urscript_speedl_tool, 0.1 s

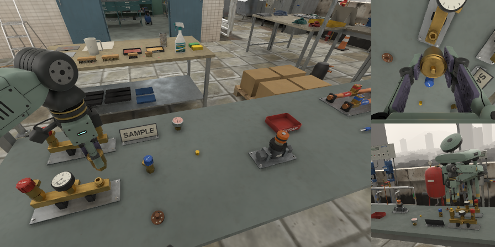R -245 365 291, 0 100 0, -62 0 78, 36. Base. Head -7 40. Camera 538, 0 65 76, 100 0 0

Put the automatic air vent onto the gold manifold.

speedl(in_tool([0.053, 0.000, 0.051, 0.00, 0.00, 0.00]), a=5)
rq_move(198)
set_base([0.000, 0.000, 0.00])
set_head([0.00, 0.00])
